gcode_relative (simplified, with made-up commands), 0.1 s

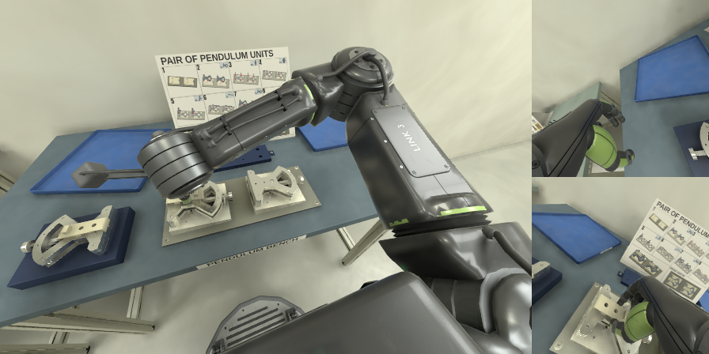R 393 65 74, 6 17 -98, 100 -7 4, 13, tips 14 27 124, 16 67 125, 6 45 63, -10 43 56, -22 41 51. L 421 480 179, 0 0 -100, -96 -26 0, 49, tips 15 -14 124, 24 -79 126, 6 -79 125, -10 -40 66, -22 -39 59. Base. Camera 96 -23 407, 64 -22 -74, -33 -94 0

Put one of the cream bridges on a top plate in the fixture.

T1 G91 G1 X-0.1 Y0.8 Z-0.3 A0.0 B0.0 C0.0 S0.0
